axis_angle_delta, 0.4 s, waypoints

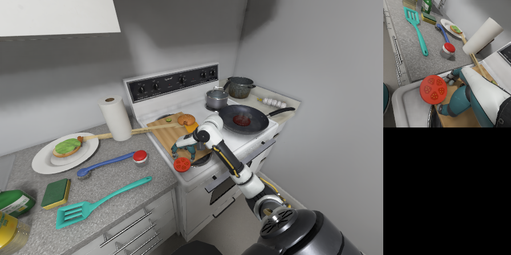R 446 -256 37, -4 7 -100, 76 65 1, 59, tips 15 10 124, 24 85 126, 6 83 125, -10 40 66, -22 39 60. Base. Head -33 37. Camera 80 -52 552, 65 -43 -62, -54 -84 2

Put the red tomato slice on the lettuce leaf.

position: -0.8 0.8 0.2; rotation: -0.10 0.15 0.98 2.6; gripper: 9.2; thumb: 0.0 -1.5 0.0; index: 0.0 1.2 0.0; middle: 0.0 1.9 0.0; ring: 0.0 0.0 0.0; little: 0.0 0.0 0.0
base: 0.0 -0.1 0.0
